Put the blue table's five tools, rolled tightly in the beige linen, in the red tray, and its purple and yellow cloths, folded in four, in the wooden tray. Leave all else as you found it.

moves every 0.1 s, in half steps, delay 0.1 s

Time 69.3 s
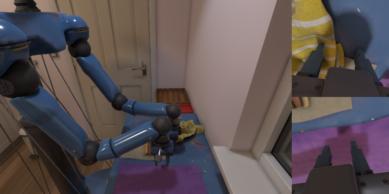C530 R511661365500600500600500495041e436626354 L528671403499600500496500400060e456615435

L500508500500500500496
L500508500500500500496
L500510498500500500496
L500510498498500500496
L498510498498500500496
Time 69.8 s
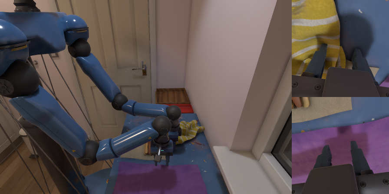C530 R511660365500600500600500495041e436626354 L529673403500600501496501400051e456615435

L498510498498500500496
L498510498498500500496
L498510498498500500495
L498510498498500500493
hold
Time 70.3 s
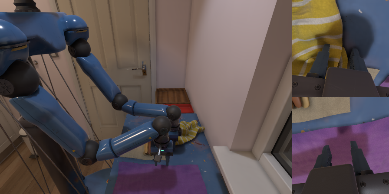C530 R511661365500600500600500495041e436626354 L529673403500600501496501400038e456615435

L500510498498500500496
hold
L498510498498500498493
hold
L498510498498500500493
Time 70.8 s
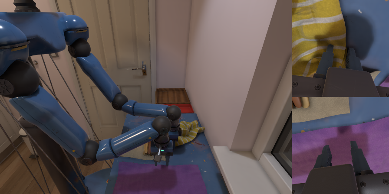C530 R511661365500600500600500495041e436626354 L529673403500600501496501400028e456615435

hold
L498510500498500500497
hold
L498510498498500500493
hold
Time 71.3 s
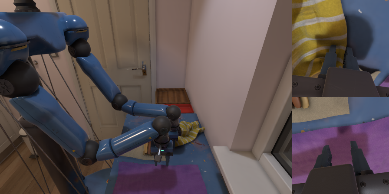C530 R511661365500600500600500495041e436626354 L529673403500600500496500400013e456615435

L498510500498500500495
hold
L498510500500500500497
hold
L498512500
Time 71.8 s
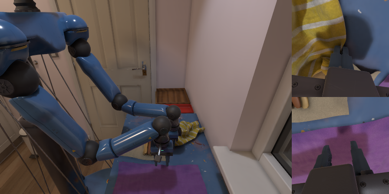C530 R511661365500600500600500495041e436626354 L529673403500600500496500400003e456615435

hold
L498512500500500500497
hold
hold
L496512500500500502504
hold
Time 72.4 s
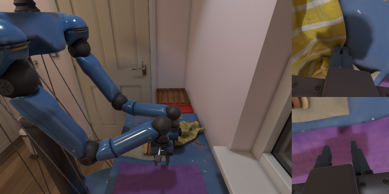C530 R511661365500600500600500495041e436626354 L529673403500600500496500400003e456615435

L498512500498500500500
L498508500
L498498502500500498500
L498486502
L500476502500500498500
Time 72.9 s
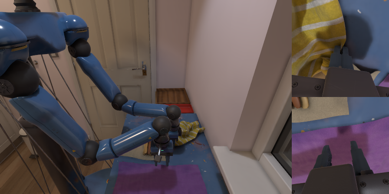C530 R511661365500600500600500495041e436626354 L529671403501600500496500400002e455616435

L500474502500500496500
L500474502500500496500
L500476502
hold
L500496500
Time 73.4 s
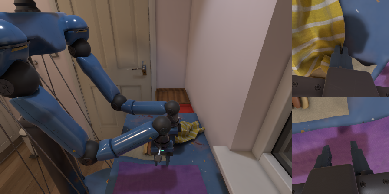C530 R511661365500600500600500495041e436626354 L529665403503600499496500400002e455616436

hold
hold
L510472510500500492500
L521442519499500486500
L523432523499500486500
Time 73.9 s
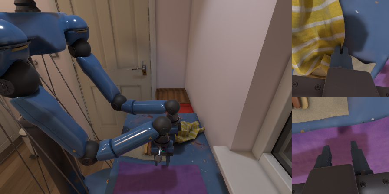C530 R511661365500600500600500495041e436626354 L531661405507600499496500400002e454617436

L523432523499500486500
L523432525499500486500
L523434525501500486500
L523434525501500486500
L521434527499500486500
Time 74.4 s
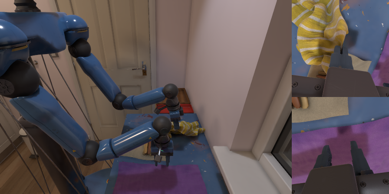C530 R511661365500600500600500495041e436626354 L537642412521598499496500400002e457616438

L521434527499500486500
L523434527499500486500
L523430529499500484500
L523428531499500482500
L523422533499500480500
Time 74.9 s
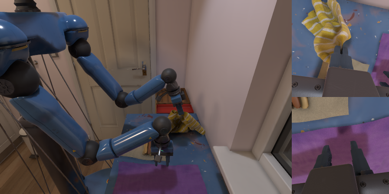C530 R511661365500600500600500495041e436626354 L543623420535594498496500400002e461613440

L525418533499500480500
L525416533499500482500
L526414535501500482500
L526414537501500480500
L526416537499498480500
